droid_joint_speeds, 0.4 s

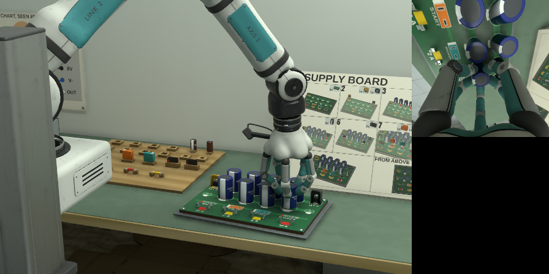R joints 44 38 103 9 33 14, 478 -375 64, 14 -2 -99, 40 -91 7, 28, tips 0 -21 145, 21 -7 145, 13 18 146, -13 18 145, -21 -7 145. Torso joints 702. Base. Camera -863 -684 607, 89 34 -30, 35 -94 -1

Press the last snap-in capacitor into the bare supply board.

[0.00, 0.07, -0.01, 0.02, -0.06, -0.02, 0.81, 0.000, 0.020, -0.026, -0.020, 0.001, -0.038, -0.019, -0.012, -0.046, 0.010, -0.014, -0.034, 0.018, 0.009, -0.038, -0.001, 0.000, 0.000, 0.000]
